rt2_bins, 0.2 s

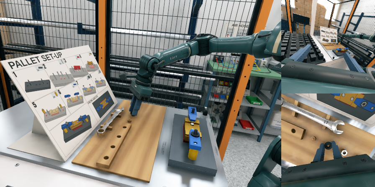R 442 -517 31, 24 -3 -97, -9 -100 1, 24. L 439 278 287, 31 -95 -7, -95 -31 3, 110. Base. Camera 751 78 376, -46 -81 -37, -88 46 8

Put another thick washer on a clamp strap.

0 127 129 142 128 128 130 222 128 128 128 128 128 128 0 128 128 128
